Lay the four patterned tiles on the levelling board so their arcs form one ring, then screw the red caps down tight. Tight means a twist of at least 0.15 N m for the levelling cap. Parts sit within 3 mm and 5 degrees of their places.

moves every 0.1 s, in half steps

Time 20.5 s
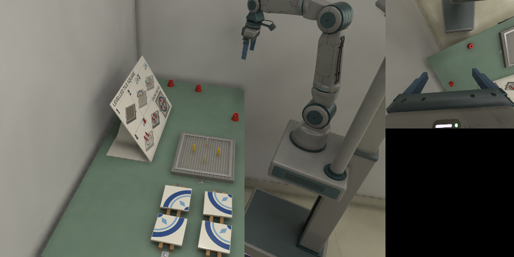C538 R574661593500600499455500411110e630590527

hold
B496500505
B485500519
B471499538
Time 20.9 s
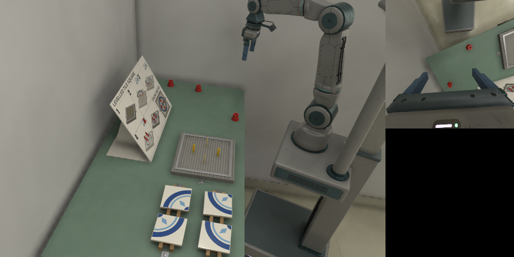C538 R574662589501600499458500409110e632590526

R504496495 B460498555
B453497563
B450497564
B453497559
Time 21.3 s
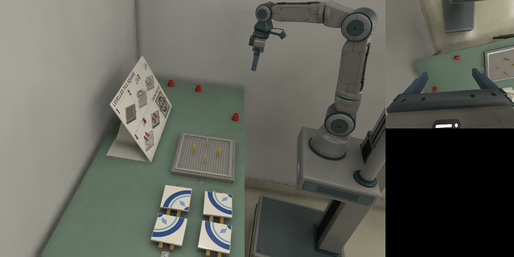C538 R580661565501600500475500403110e647590514

B461498549
B474499534
B488499515
R497502503 B503500509
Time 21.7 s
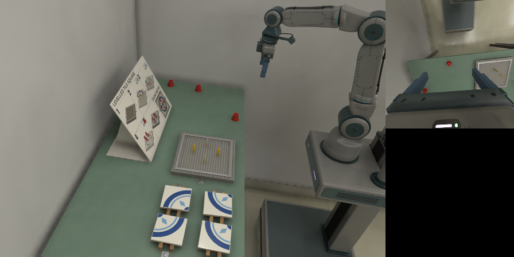C538 R584661554500600500484500401110e657590507

B517500517
B531500536
B542502553
R496502499 B551503566
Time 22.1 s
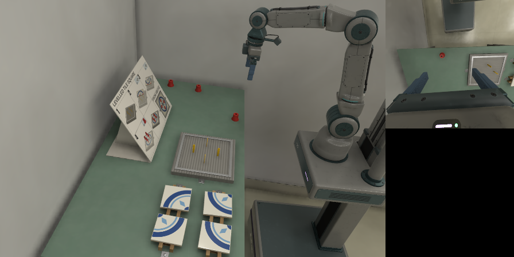C538 R564661544500600499495499400110e645590506

R497502497 B556504571
B558504571
B557504570
B553503564
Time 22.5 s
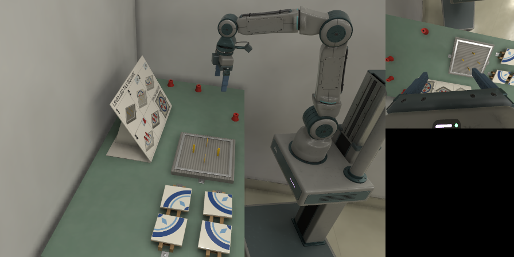C538 R532662518501600500516500401110e620590499

B545503555
R502498501 B535502542
B523501526
R503498503 B509501508
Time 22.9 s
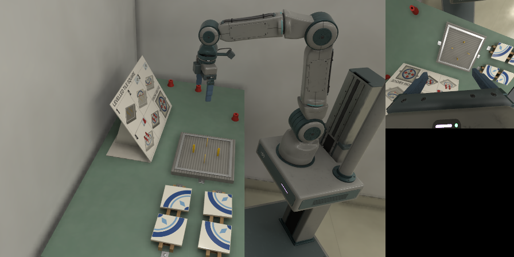C538 R517662502501600500527500404110e604590491

hold
R505498504
hold
hold
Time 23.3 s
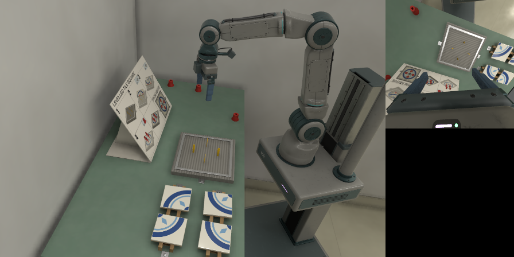C538 R518662503501600500527500404110e604590491

hold
hold
R502512473500502500500 B500500500
R504524442500506500500
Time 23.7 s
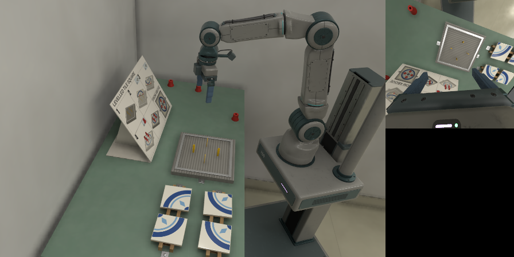C538 R519663499501600500525500403110e605590491

R505532418500510500500
R506536408500510500500
R506540403500510500500
R506542401500510500500
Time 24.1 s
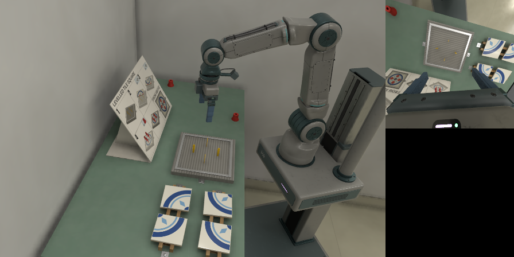C538 R520671479501600500518500402110e605590488

R507542399500510500500
R506540401497512501500
R508540402497512501500
R508540402500510500500
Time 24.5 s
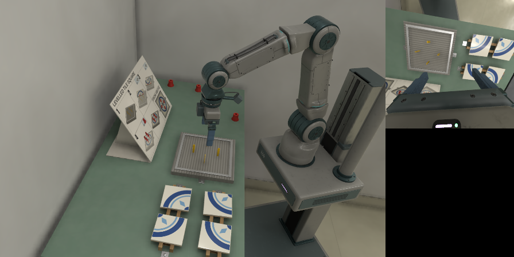C538 R522680458500600500509500400110e601591484

R506540401500510500500
R506540401498510499500
R508540402498510499500
R506540401499510502500
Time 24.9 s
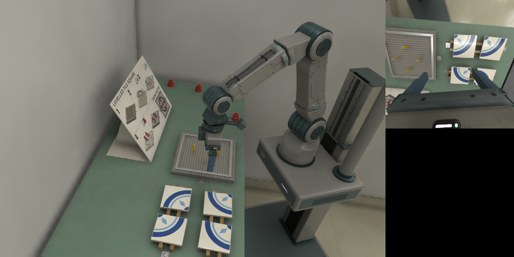C538 R523689437501600500502500400110e594594477

R506540401499510502500
R506540401500512500500
R506540403498512499500
R506540403498510499500
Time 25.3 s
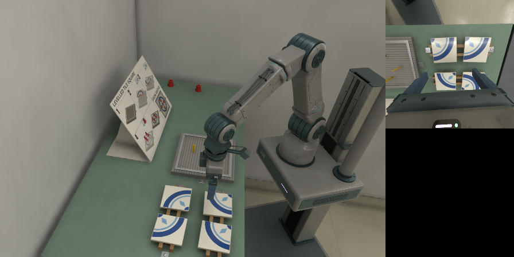C538 R525698416501600500493500400110e587599466

R508544404499510502500
R507548406499510502500
R506558414498508499500
R505566426498508499500
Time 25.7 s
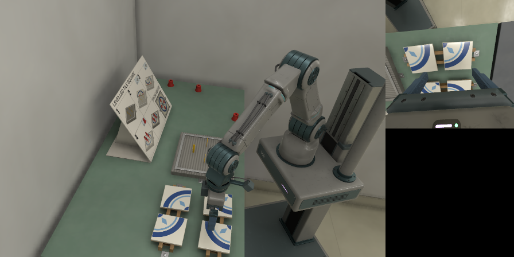C538 R526709397501600500486500401110e581607453

R503562451
R502548475499502502500
R502524494
R500508500
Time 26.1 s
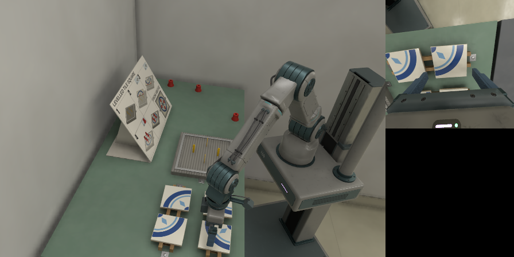C538 R527718391500600500484500401110e578612446

hold
hold
hold
R500516500500502500500
R501532498
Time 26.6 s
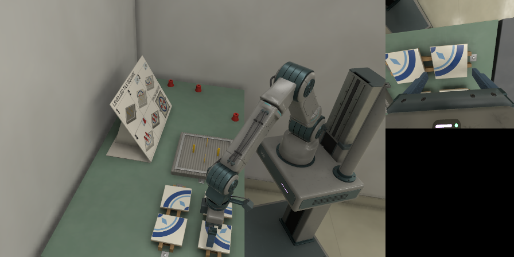C538 R527720391500600500484500401110e577613446

R499538497500502500500
R498534499
R498526499
R500520500
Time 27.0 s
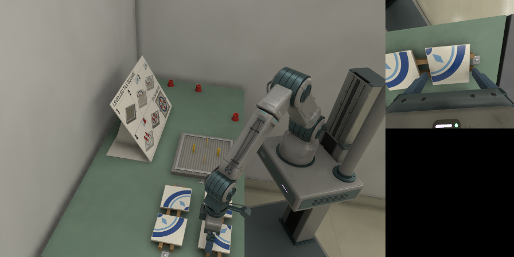C538 R526727391500600500483500401110e575616443

R500512500
hold
hold
R500498500500500500478
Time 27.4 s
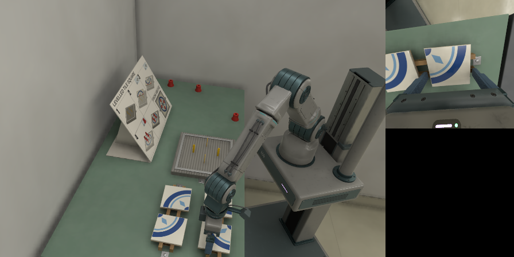C538 R526728391500600500483500401109e575616443

hold
hold
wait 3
R499472502
R501442504500498500500
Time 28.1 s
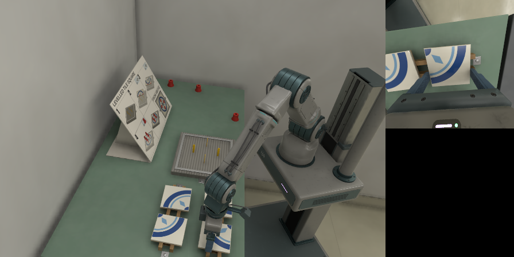C538 R526726391500600500483500401099e575616443

R503420522500488500500
R507420544500474500500
R511446571501458498500
R515478593501446498500
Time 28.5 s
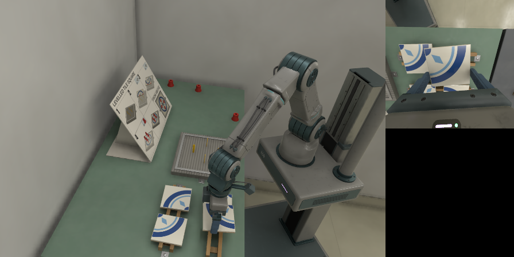C538 R528711400500600500502500400099e580606454

R514498601500440500500
R515504604500438500500
R515506604503438499500
R515506604503438499500
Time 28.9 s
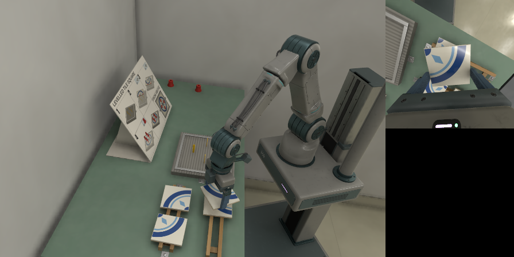C538 R531712422500600500546500411099e584599468

R516506602502438501500
R516504602500438500500
R516504602500438500500
R515504604503438499500
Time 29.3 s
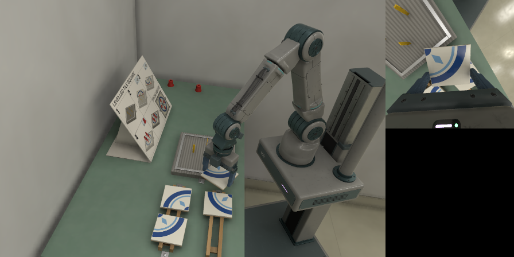C538 R534713444500600499581500441099e589595479

R515506604503438499500
R513506597502440501500
R511504577500452500500
R510500556500466500500
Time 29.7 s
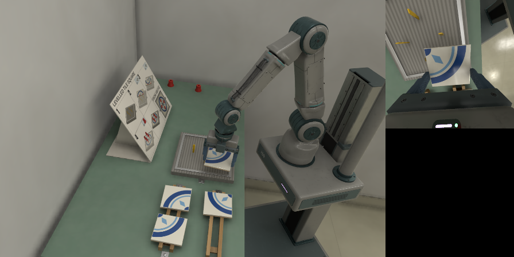C538 R537714464500600499598500479099e594593487

R504500528502482501500
R501500509
hold
R500498500501500498500
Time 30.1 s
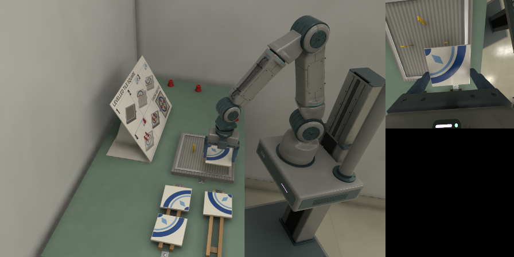C538 R537715467500600500599500487099e595592488

R500498500
hold
R500502500
R501520504
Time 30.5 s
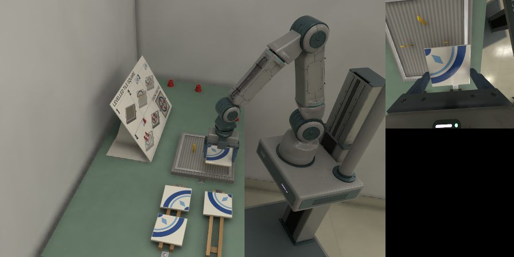C538 R537715467500600500599500487099e595592488

R500538506500502500500
R499544504
R499538504
R496526505
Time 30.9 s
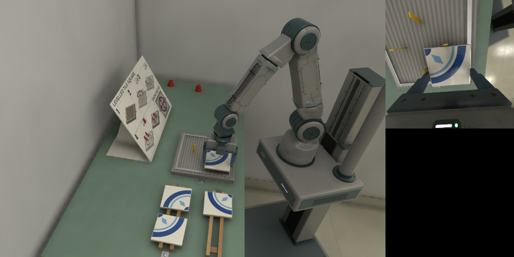C538 R537723468500600500599500486099e588595487

R496518507
R496512505
R499510502
R499510502
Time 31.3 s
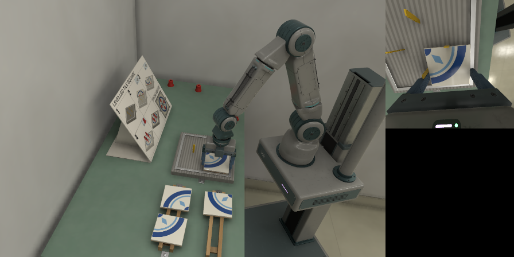C538 R537727469500600500599500486099e584596487

R500508500
hold
hold
R500504500499500502511
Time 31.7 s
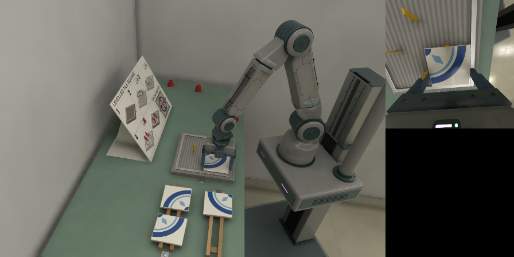C538 R537727469501600500599499486099e583597487

hold
hold
hold
R502488501
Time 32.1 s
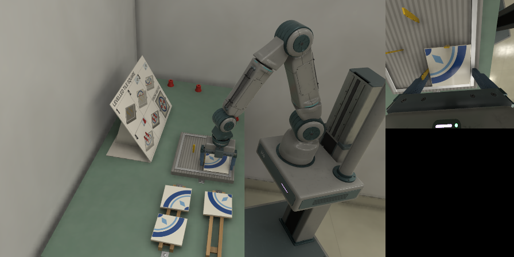C538 R537727469501600500599499486110e583597488

R502460501
R496434492501504503500
R488418477502512501500
R477432455500526500500
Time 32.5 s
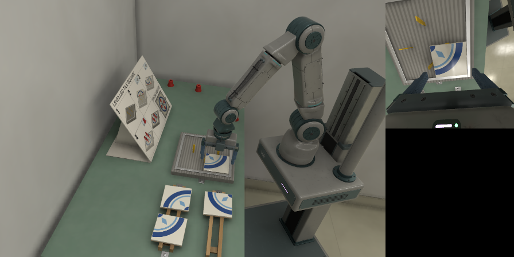C538 R536715467500600500598500482110e593593488

R464466430498544499500
R453492411498554499500
R448500406500556500500
R452500407500556500500
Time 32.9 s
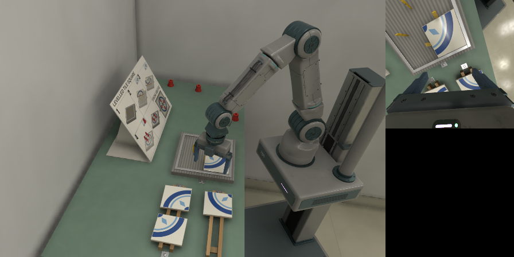C538 R527711450500600500586500448110e587596481

R452500407500558500500
R452502407500558500500
R451500409499558502500
R451500409497558501500
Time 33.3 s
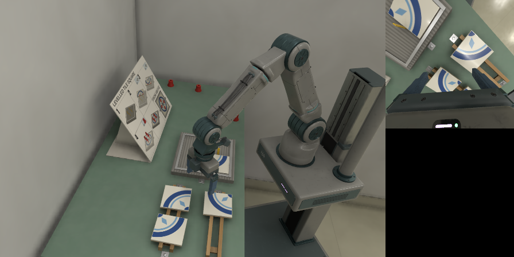C538 R516711430500600501556500417110e577602470

R452500407497556501500
R452502407500556500500
R451502409500556500500
R451512411497556501500
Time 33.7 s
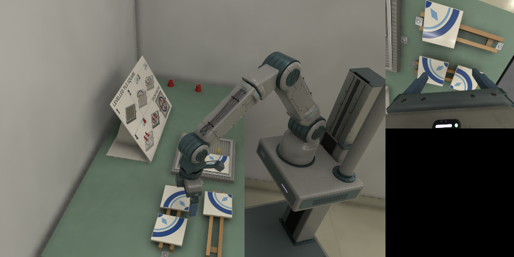C538 R506711410501600501517501401110e569613456

R454524414499554502500
R464534430499544502500
R478540457499526502500
R491530482497512501500
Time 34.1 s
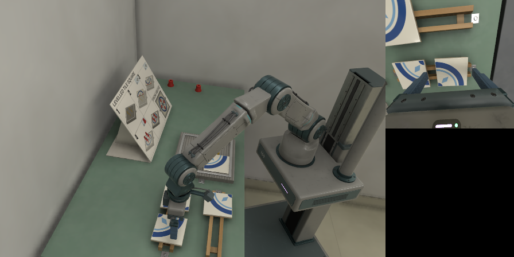C538 R498718395500600501486501401110e563625444

R497514497
hold
hold
hold
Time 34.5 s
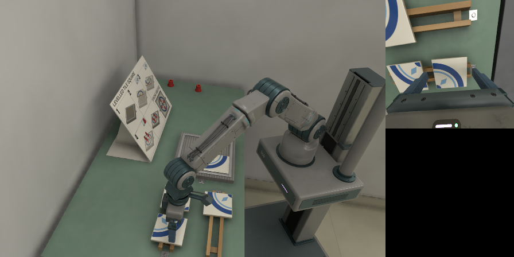C538 R498720395500600500484500401110e562626444

R500518500
R498536499500502500500
R498542499
R500530500
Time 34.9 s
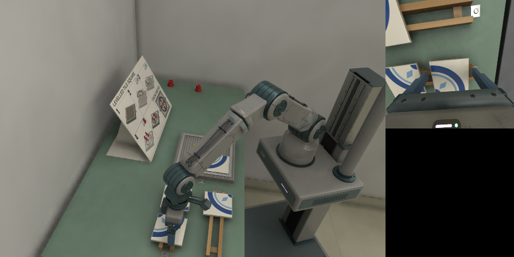C538 R498726395500600500483500401110e561629443

R502514501
hold
R500502500
R500500500500500500478
